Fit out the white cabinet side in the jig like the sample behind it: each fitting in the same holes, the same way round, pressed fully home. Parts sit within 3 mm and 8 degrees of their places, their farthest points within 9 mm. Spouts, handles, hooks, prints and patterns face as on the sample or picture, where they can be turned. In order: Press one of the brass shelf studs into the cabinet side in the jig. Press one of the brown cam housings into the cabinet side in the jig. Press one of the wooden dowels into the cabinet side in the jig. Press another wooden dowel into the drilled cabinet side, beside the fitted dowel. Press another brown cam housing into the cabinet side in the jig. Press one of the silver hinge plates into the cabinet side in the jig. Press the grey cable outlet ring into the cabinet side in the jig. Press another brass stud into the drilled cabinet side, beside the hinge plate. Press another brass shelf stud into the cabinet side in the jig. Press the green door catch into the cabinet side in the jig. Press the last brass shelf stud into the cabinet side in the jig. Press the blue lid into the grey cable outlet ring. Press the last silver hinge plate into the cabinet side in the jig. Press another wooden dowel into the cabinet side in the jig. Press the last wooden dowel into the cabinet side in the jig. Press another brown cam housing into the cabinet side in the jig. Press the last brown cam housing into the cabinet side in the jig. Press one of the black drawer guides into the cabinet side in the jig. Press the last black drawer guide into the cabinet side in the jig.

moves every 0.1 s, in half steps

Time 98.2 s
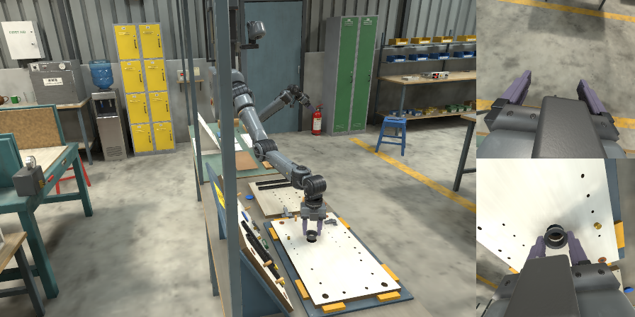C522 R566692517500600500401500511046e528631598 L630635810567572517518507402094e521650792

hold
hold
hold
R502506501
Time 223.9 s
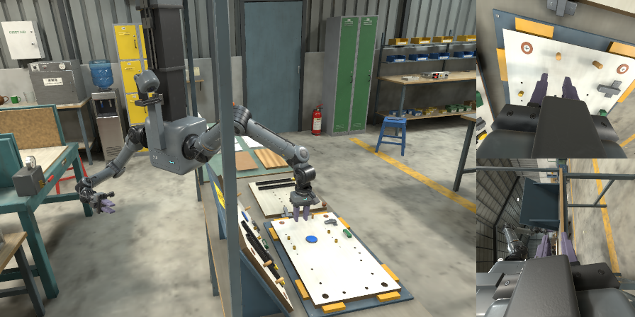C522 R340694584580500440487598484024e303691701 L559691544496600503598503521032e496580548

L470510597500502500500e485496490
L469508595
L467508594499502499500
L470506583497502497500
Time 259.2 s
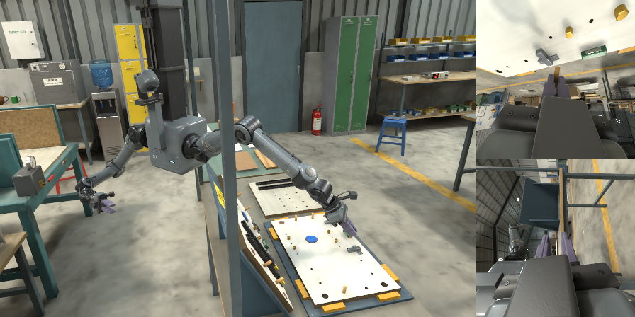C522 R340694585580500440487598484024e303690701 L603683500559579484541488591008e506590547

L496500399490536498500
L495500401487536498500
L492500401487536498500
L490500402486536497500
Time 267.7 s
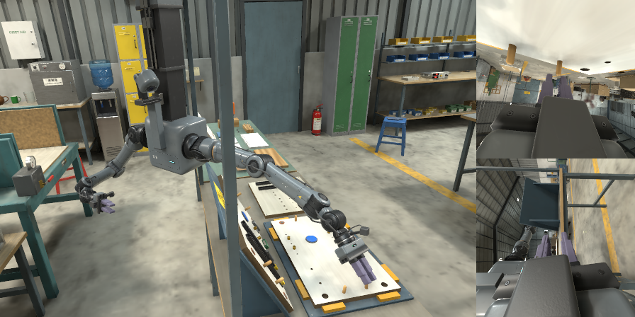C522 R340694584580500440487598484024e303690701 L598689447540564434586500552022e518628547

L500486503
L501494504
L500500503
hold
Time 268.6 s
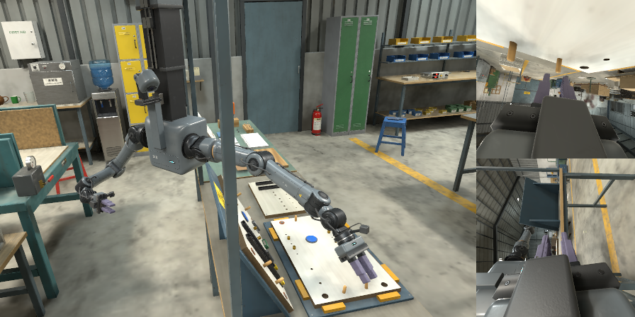C522 R340694584580500440488598484024e303690701 L598689447540564434586500552024e518625547

L496524507e499504496
L498522504
L501514501
L500506500
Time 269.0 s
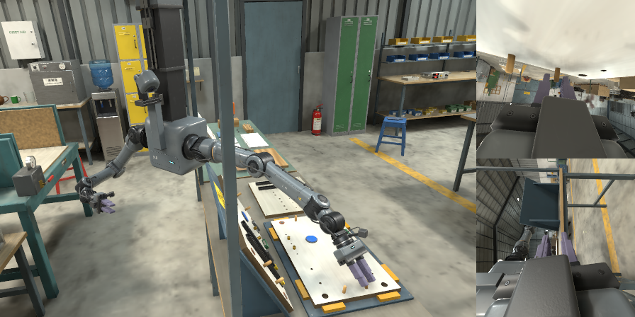C522 R340694584580500440487598484024e303691701 L598693448540564434586500552024e518627547

hold
L500500500500500500476
hold
hold
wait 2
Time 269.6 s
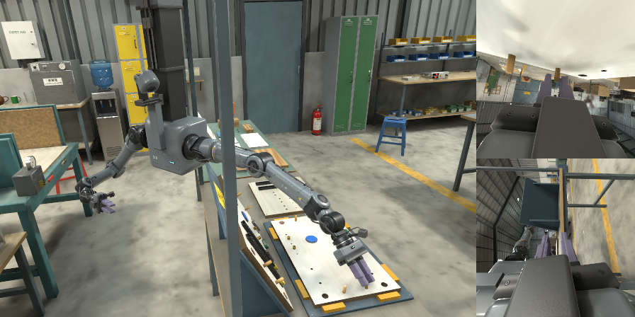C522 R340694584580500440487598484024e303691701 L597693448540564434586500552019e518627547

hold
hold
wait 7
L499504496
L500506494
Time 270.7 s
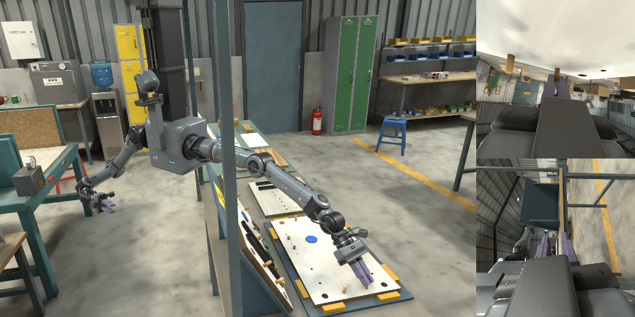C522 R340694585580500440488598484024e303691701 L598693448540564435586499552009e518627547

L502508496
hold
hold
hold
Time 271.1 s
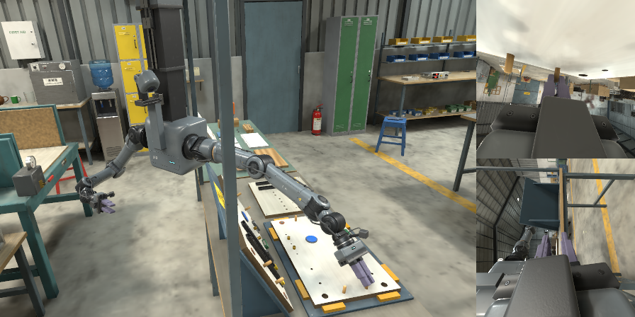C522 R340694585580500440487598484024e303691701 L598693447540564434586499552009e518629547

L500506497
L502506496
hold
hold
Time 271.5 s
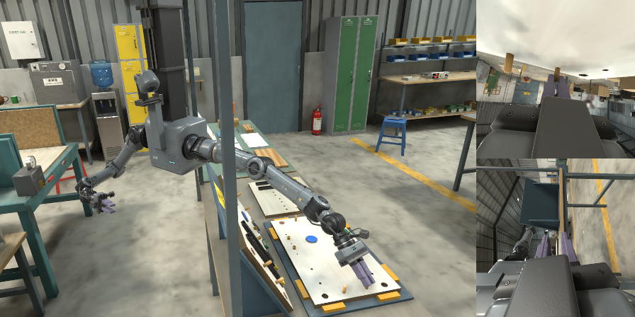C522 R340694585580500440487598484024e303691701 L598693447540564434586499552009e518631547

L497506500
L497504503
L496504504
hold
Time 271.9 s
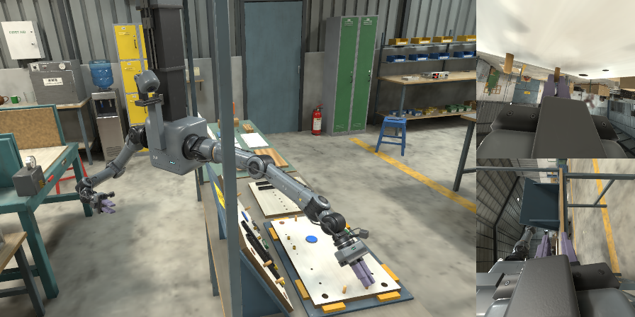C522 R340694584580500440488598484024e303691701 L598693447540563434586499552008e518629547

hold
hold
L497502503501500501518
L497498500
L497490500
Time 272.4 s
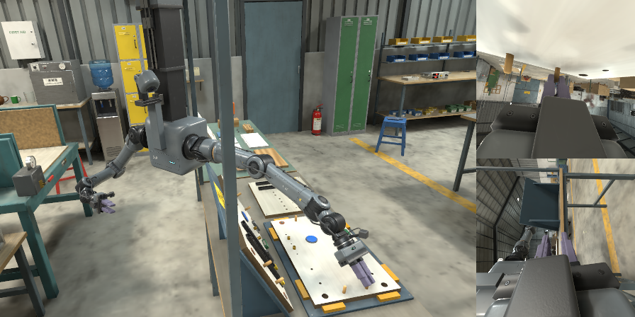C522 R340694584580500440488598484024e303691701 L598693447541563434585499552009e518629547

L497478500
L499472499
L501476501
L501486501
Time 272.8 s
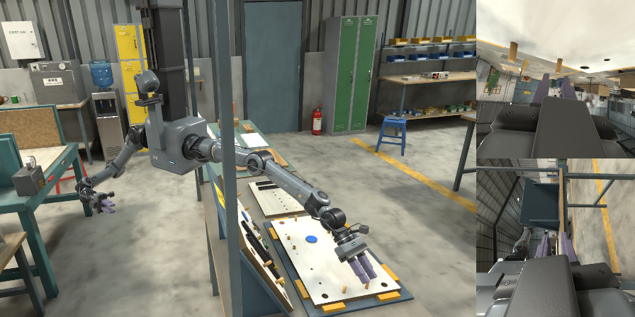C522 R340694584580500440487598484024e303691701 L598688447540564434586500552026e517624547

hold
hold
hold
hold
hold
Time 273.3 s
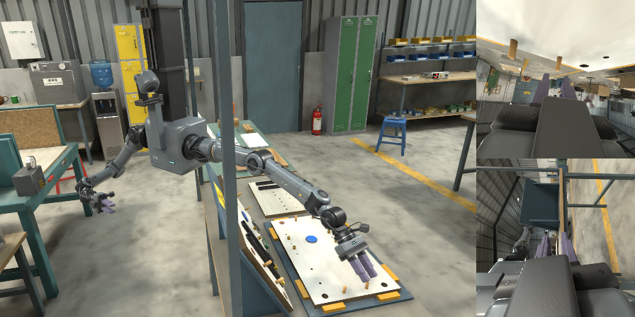C522 R340694584580500440487598484024e303691701 L598687447540564434586500552026e517624547

L498482504
L498468513501500501512
L503470533503488506500
L505488555507476513500
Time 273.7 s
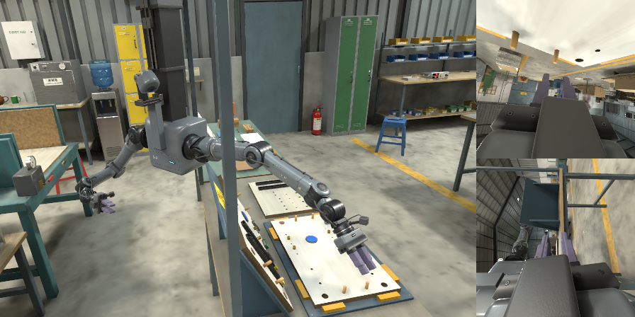C522 R340694584580500440488598484024e303691701 L598682452542566438582501557029e516615547

L506498571508470517500
L506506579509468516500
L504508584508466514500
L503508582507466513500
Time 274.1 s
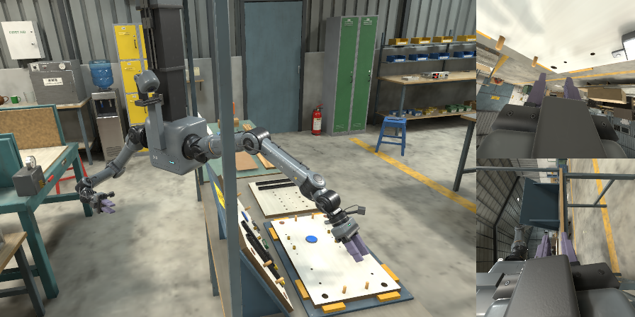C522 R340694584580500440488598484024e303691701 L599683470547574453565507575038e514601549

L504508581507468513500
L504508581507468513500e487464507
L503508582508466512500e487468504
L502508584507464510500
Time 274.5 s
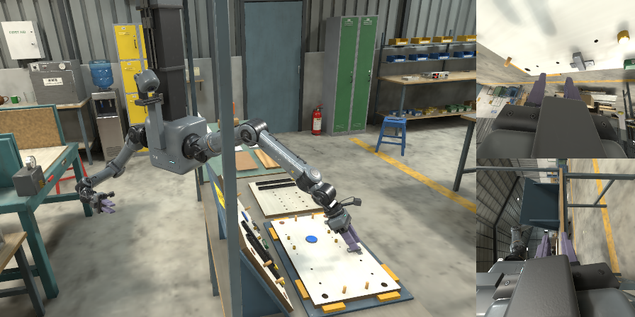C522 R340694585580500440487598484024e303690701 L600684486550580467546508588038e511593551

L502508584505466509500
L502506584505466509500
L501506586505464509500
L501506586507464507500
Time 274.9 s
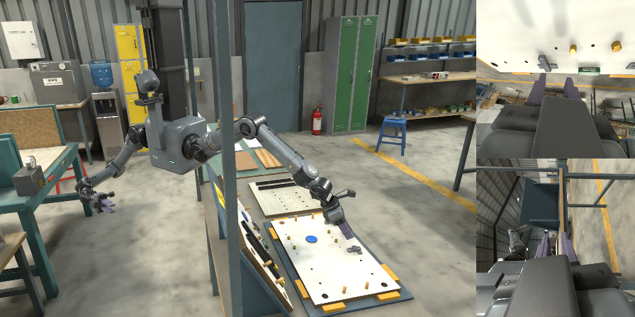C522 R340694584580500440488598484024e303690701 L600686507551585485517507598038e511587555

L501506586505466506500
L500506588504466504500
L500506588506464503500
L500506591506464503500
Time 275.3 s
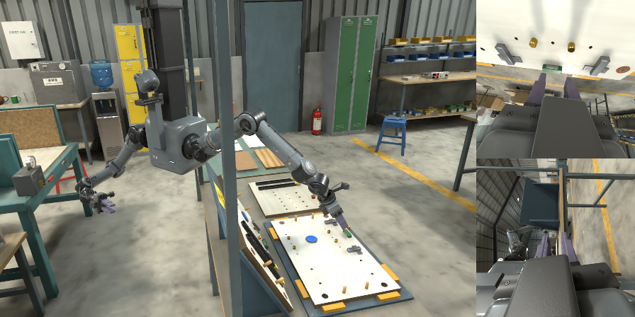C522 R340694585580500440487598484024e303690701 L601687527550586502490503599038e511584558

L499504589504464502500
L500506591506464500500e500494506
L500506593506464500500e500496503
L498506595504464499500e503496509
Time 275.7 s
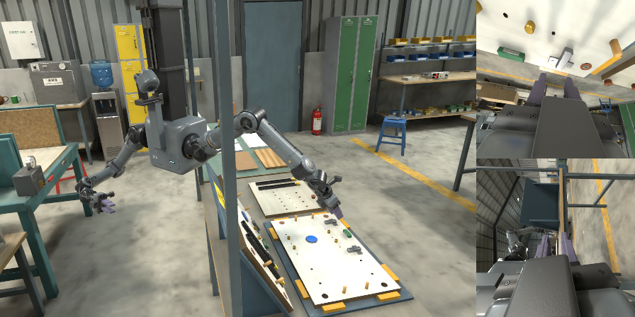C522 R340694584580500440487598484024e303690701 L600688547547586519463500593038e511582560

L498504595504466496500
L497504596506464495500
L497504596506464495500
L497506596506466495500
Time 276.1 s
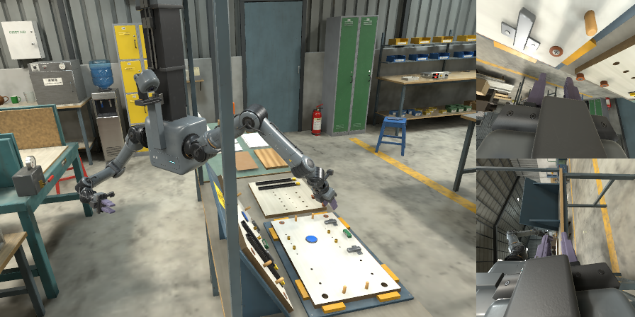C522 R340694584580500440487598484024e303690701 L600690569544583534440499580038e512582563

L498506598507466493500
L498506595507468493500
L496506575504474493500
L497504552503482494500
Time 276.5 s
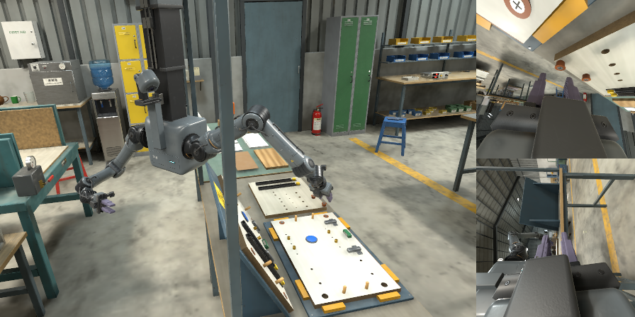C522 R340694585580500440487598484024e303690701 L599691586539580545425500566038e515583565

L499502525503492497500
hold
hold
hold
hold
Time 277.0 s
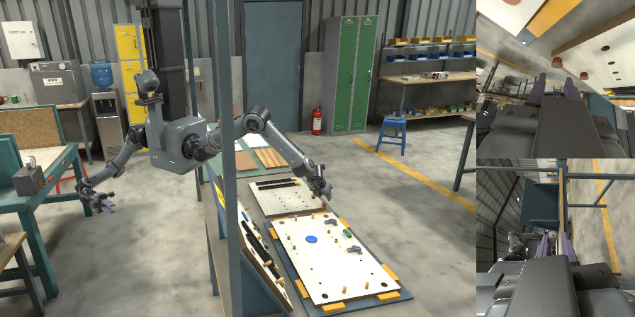C522 R340694584580500440487598484024e303690701 L599691589539579548423500563038e516584565

L500512497
L500524494500498500500
L500530497
L501528499
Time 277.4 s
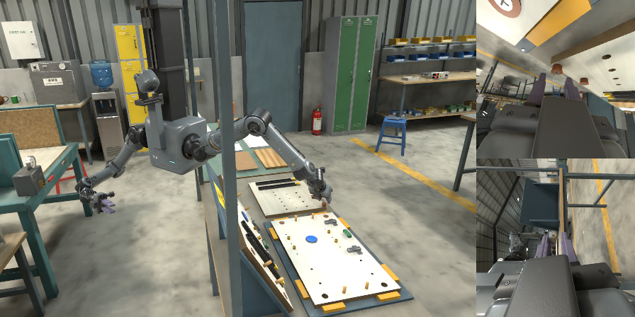C522 R340694584580500440487598484024e303690701 L599695588538579548422500563038e517587564

L501518499
hold
hold
L500498500500500500462
hold
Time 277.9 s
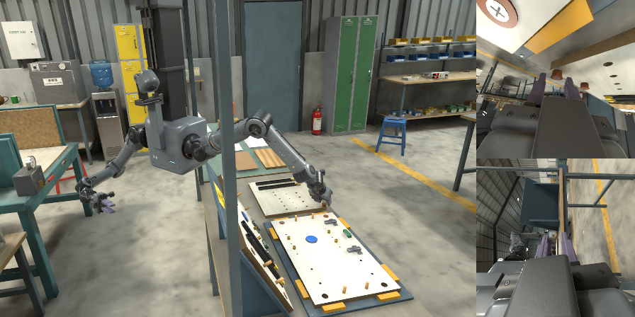C522 R340694584580500440487598484024e303690701 L599698588538579548422500563038e518589564

hold
hold
hold
hold
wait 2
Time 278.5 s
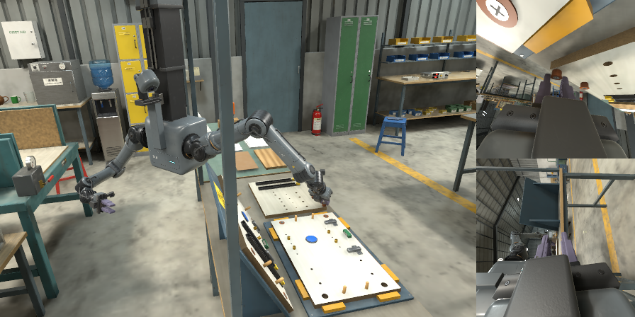C522 R340694584580500440487598484024e303690701 L599697588538579548422500563022e518588564

L499482499
L499462496500502500500
L498452477498510504500
L494456453498518510500
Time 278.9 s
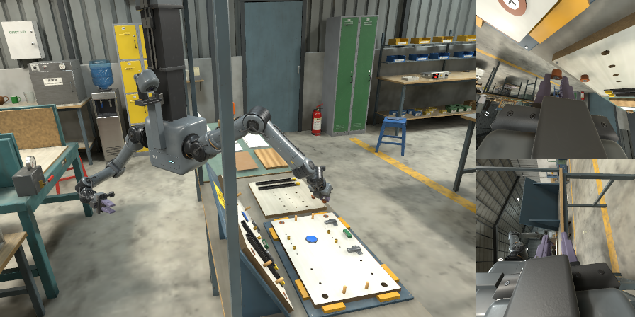C522 R340694584580500440487598484024e303690701 L599692587539579547423500564022e515583565

L491472435498524513500
L488490423497530514500
L487498419497532514500
L487500416497532514500
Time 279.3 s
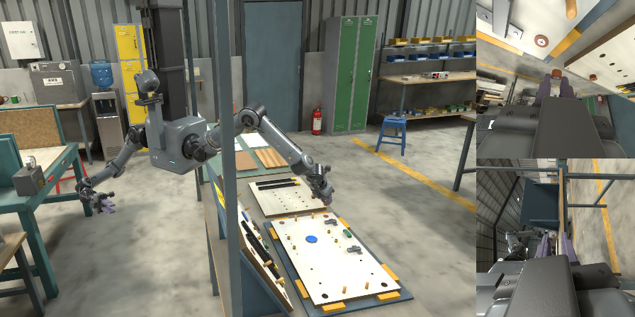C522 R340694584580500440487598484024e303690701 L597687570539584536440493580022e511579564

L487498416497534514500
L487498416495534513500
L487500419495534513500
L486502420495534513500
